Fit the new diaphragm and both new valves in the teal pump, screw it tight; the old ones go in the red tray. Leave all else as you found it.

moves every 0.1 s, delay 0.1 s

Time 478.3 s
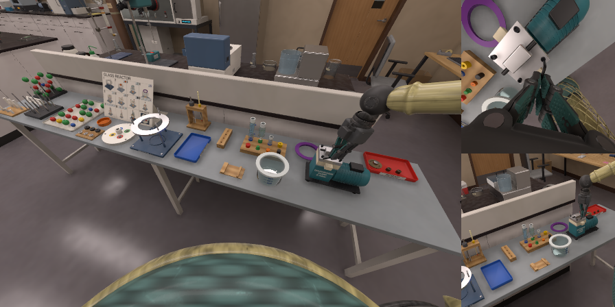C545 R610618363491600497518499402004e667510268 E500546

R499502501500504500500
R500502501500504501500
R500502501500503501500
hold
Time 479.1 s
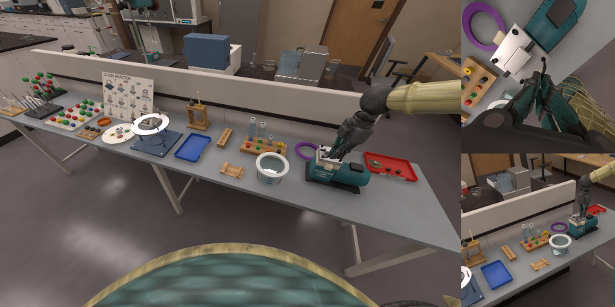C545 R610618363491600499513500401004e667509268 E500546

R500496493500478500500
R499498494499466500500e509515500
R498500496499457500500e509517504
R501501496499460500500e508515502
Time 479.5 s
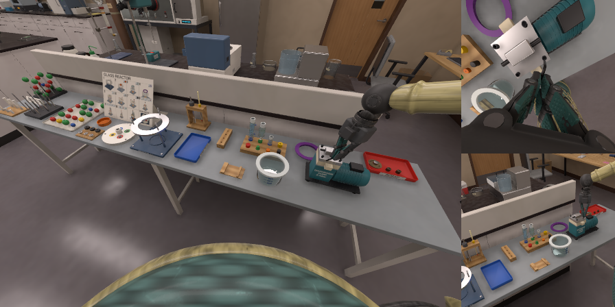C545 R610617361492600496544500410004e669513267 E500546

R504501495500468500500
R504500495500478500500
R502500496500487500500
R500500499500494500500
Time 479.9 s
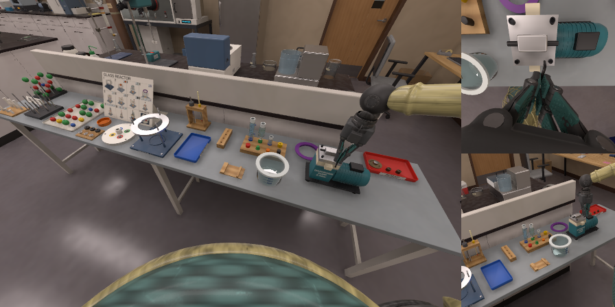C545 R611617359495600492581499442004e672518267 E500546

hold
hold
hold
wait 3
R505500497501498500500
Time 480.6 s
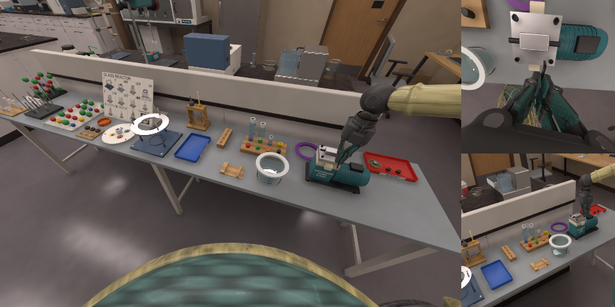C545 R612617359495600492584500446004e672518266 E500546

R510500495501497500500
R509500495
R504501497500499500500
hold
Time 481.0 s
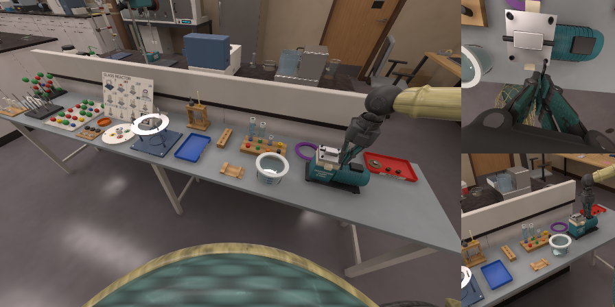C545 R615617357495600493586500449004e674521263 E500546

R499499500
R500499500
hold
hold
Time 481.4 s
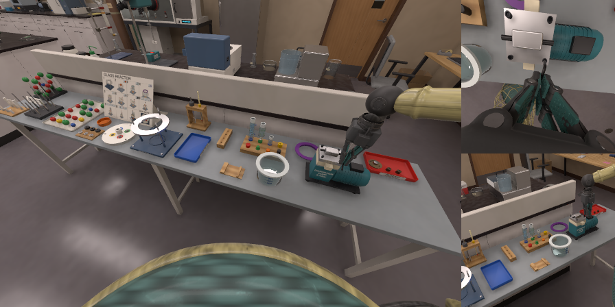C545 R615618357495600492586500449004e675521263 E500546

hold
R499501500500501500500
R499502500500502500500
R498503500500502500500
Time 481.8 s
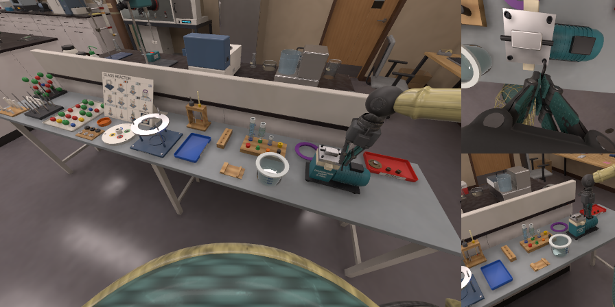C545 R615618357495600492586500448004e675521263 E500546

R498502499500502500500
R498501500500503500500
R498502501499504500500e501502502
R499502501499503500500e501503502
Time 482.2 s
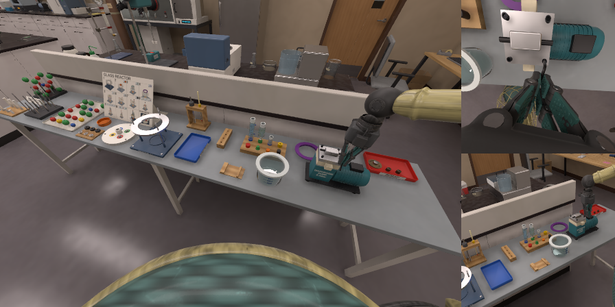C545 R615619357495600493583500445004e675521263 E500546

Re501502500
hold
hold
R500500499500498501500
R501498499500496501500
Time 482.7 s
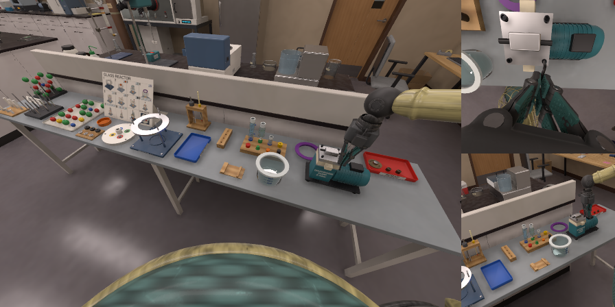C545 R615619357495600493582500443004e675521264 E500546

R501498500
R501498502
hold
hold
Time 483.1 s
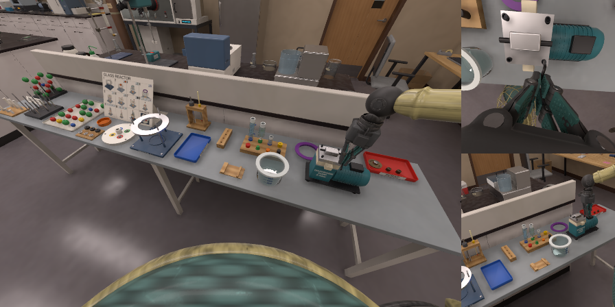C545 R616618358495600493584501446004e675522263 E500546

hold
R498500499
R497500498
R497501497
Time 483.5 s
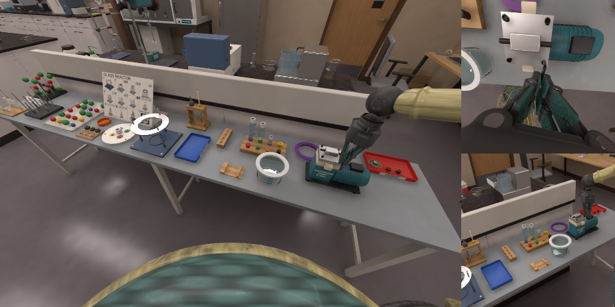C545 R615618357495600493584501446004e675522263 E500546

R498502498
R500502499
hold
R501501500
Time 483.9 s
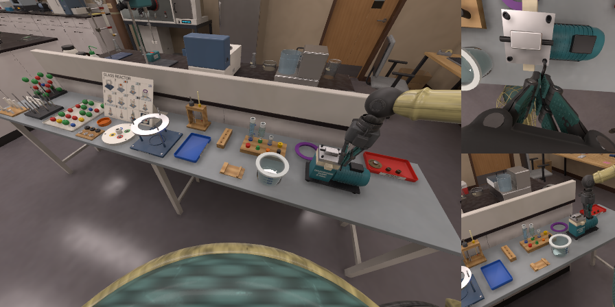C545 R615619357495600494584501446004e675522263 E500546

R501501501
R500501501
R499501502
R498501501
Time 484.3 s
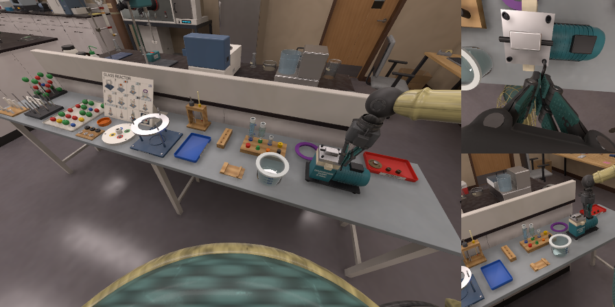C545 R615619357495600493584501446004e675522263 E500546

R498501500
R498501499
hold
R499502499
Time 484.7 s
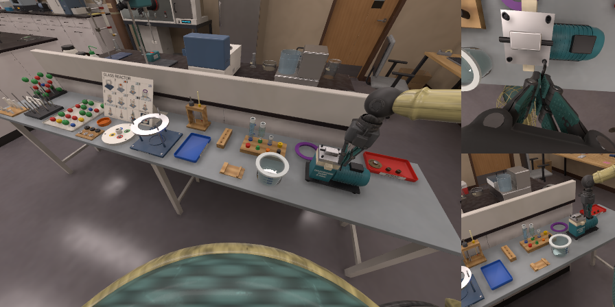C545 R615619357495600493584500446004e675521263 E500546

hold
R499503500
hold
hold
R499500501499504501500
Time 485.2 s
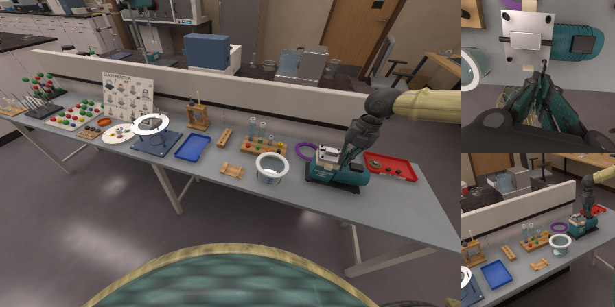C545 R615619357495600494584500446004e675521263 E500546

R498498501499508501500
R496498502499512500500
R496499503500514499500
R496500503500511500500
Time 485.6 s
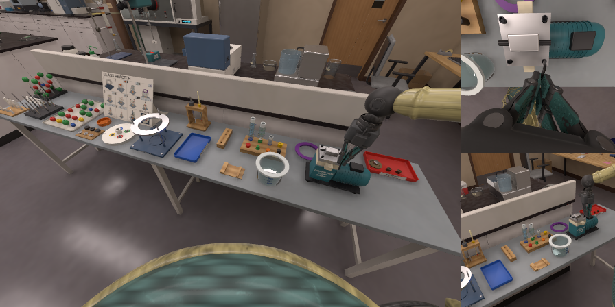C545 R614618358494600493578500437004e674520264 E500546

R498501501500506500500e501502501
R499502500500503500500
R498502499500503500500
R498502500500504500500
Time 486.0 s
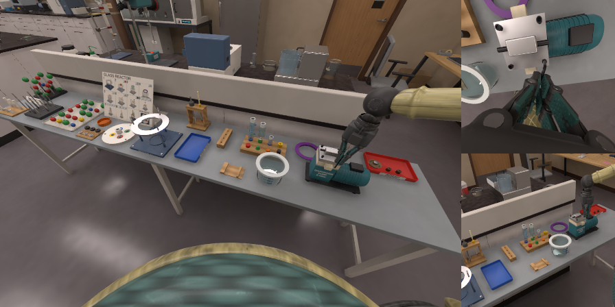C545 R613619359494600494570500429004e673519265 E500546

R499502501499505501500
R499502500499503501500
hold
hold
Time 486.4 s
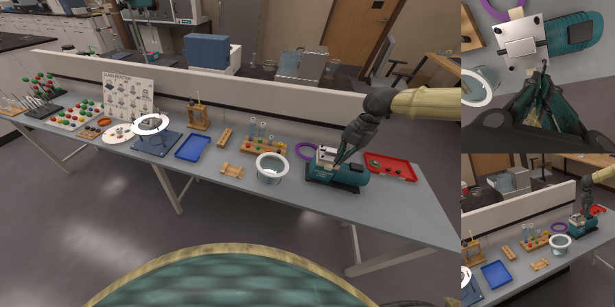C545 R613619359493600495566500425004e673518265 E500546

R499500500499502501500
R499499501499504501500
R498499502500509500500
R497499503500513500500
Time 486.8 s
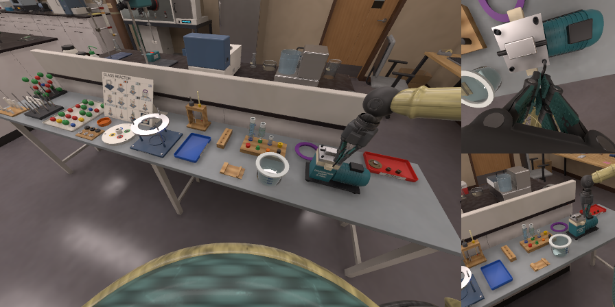C545 R613619359493600494564500423004e673518265 E500546

R497500503500510500500
R498501502500506500500
R498502500500504500500
R498502500500503500500
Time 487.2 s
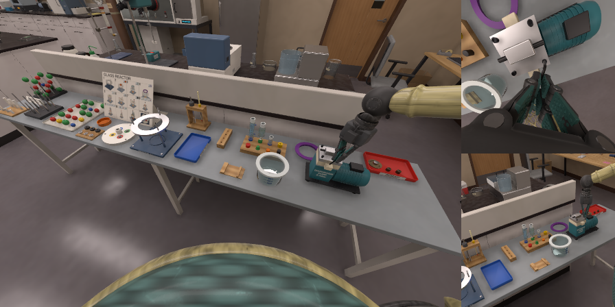C545 R612619360492600495552500415004e671516266 E500546

R498502500500503500500
R499502501499504501500
R499502501499503501500
R499500500
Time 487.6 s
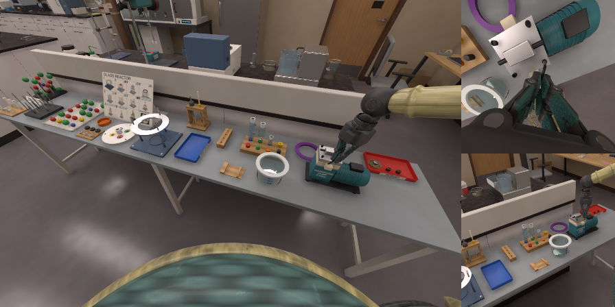C545 R612619361492600496548500412004e671515266 E500546

hold
hold
R500499499500498500500
R500498499500496500500
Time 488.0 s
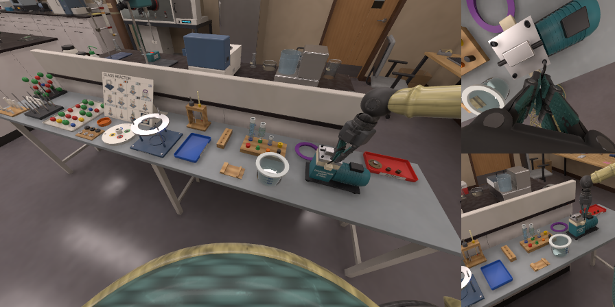C545 R612619361492600496547500412004e670515267 E500546

R501498499
R501498500500499500500
R501498501
hold
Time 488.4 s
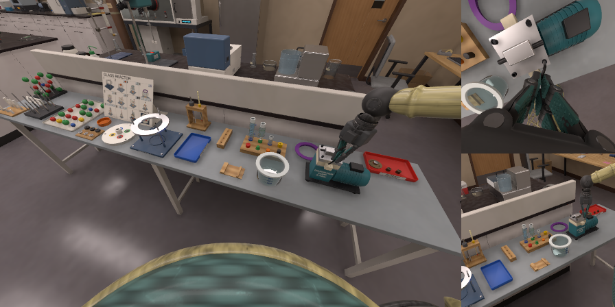C545 R612619360491600495550500413004e671516266 E500546

hold
R500500500e501501500
R498501501501504499500e500500501
R496501507500523499500
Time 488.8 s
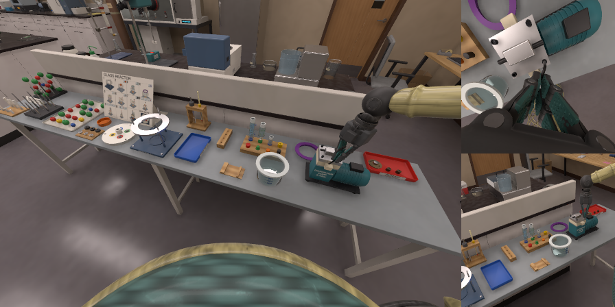C545 R612619361491600495550500413004e671516266 E500546

R495500513500543500500e484479510
R497500517500553499500e481474511
R501500518501556499500e477471512
R505500517501556500500e474469512
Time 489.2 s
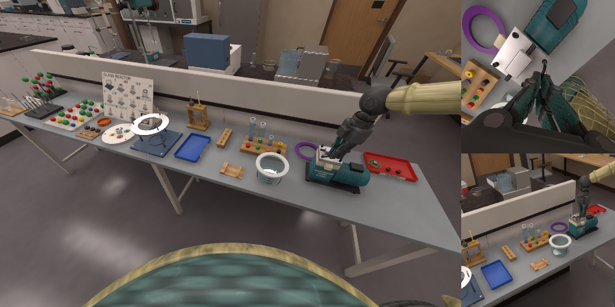C545 R611620365491600500499500400004e666508270 E500546

R508500515500556500500e471467513
R511500513500556499500e466465514
R514500511500556499500e462465516
R516500507500556499500e459465516
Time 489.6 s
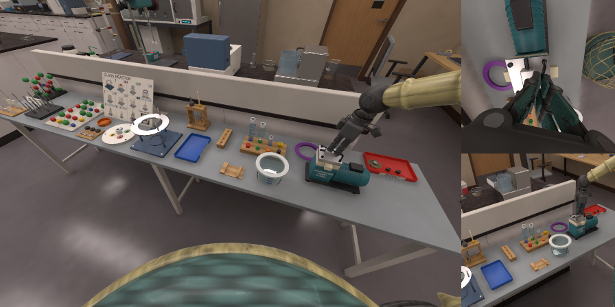C545 R614620372493600507425499434004e654495275 E500546

R517500504500556499500e455465517
R517500500499555498500e451467518
R517500496499555499500e449470520
R516500492499556499500e448473520
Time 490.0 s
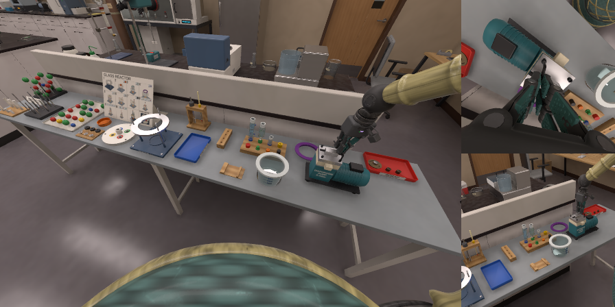C545 R621620375500600510401499512004e637481281 E500546

R515500489499555499500e449477520
R512500486498555499500e449481520
R509500484499555499500e450484520
R505500482499555499500e450487519
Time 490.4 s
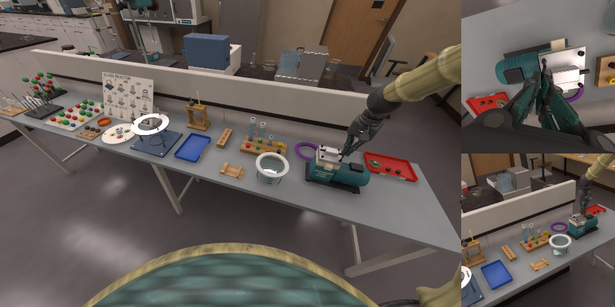C545 R628620371507600506442499581004e616472289 E500546

R501500481499555499500e452490519
R497500481499555500500
R494500482499555500500
R490500484499555500500
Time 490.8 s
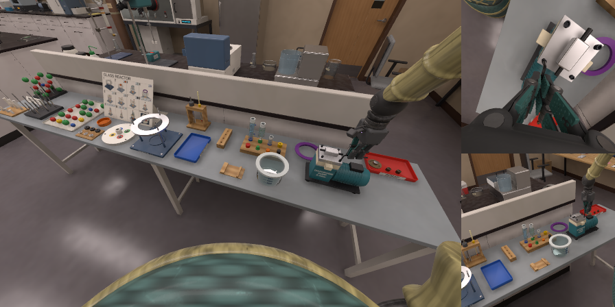C545 R629620363509600499521499598004e596467296 E500546

R487500486499555500500e457501518
R484500489499555500500e459503517
R483500492499555501500e461505517
R481500496499555501500e461507517
